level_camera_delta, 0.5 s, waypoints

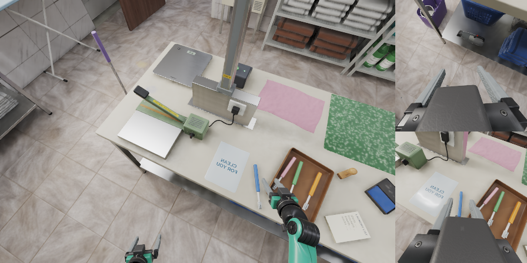R 292 735 160, 2 71 71, 100 0 -3, 40. L -202 855 -44, -4 88 48, 100 0 9, 80. Base. Camera 1816, 0 88 47, 100 0 0

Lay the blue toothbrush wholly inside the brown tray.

R500575500 L500575500 B500500500
